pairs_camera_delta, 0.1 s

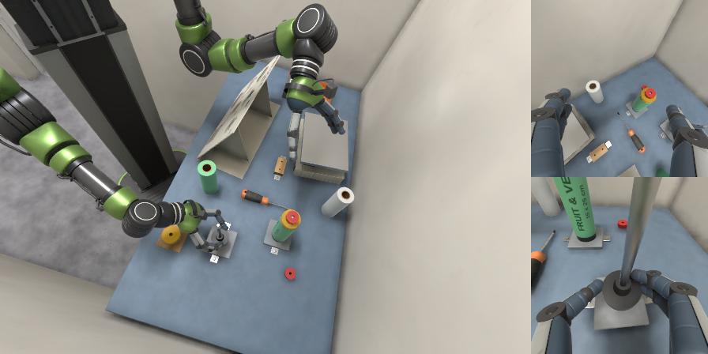R -138 180 733, 66 59 46, -27 76 -58, 42, tips 0 -30 144, 12 24 145, -12 34 146. L 123 -86 578, 32 85 42, -80 48 -36, 126, tips 0 75 145, 12 -74 147, -12 -74 147. Base. Camera 815, 13 -45 -88

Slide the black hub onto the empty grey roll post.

R: position x=-5 y=+14 z=+29 rotation rx=+0.0 ry=-0.1 rz=+0.1 grip=-15 thumb thumb_x=+0 thumb_y=+8 thumb_z=-2 index index_x=+0 index_y=+0 index_z=+0 middle middle_x=+0 middle_y=-11 middle_z=-2 | L: position x=+0 y=+0 z=+0 rotation rx=-0.1 ry=+0.0 rz=+0.0 | base forward=+0 left=+0 turn_left=+0.0
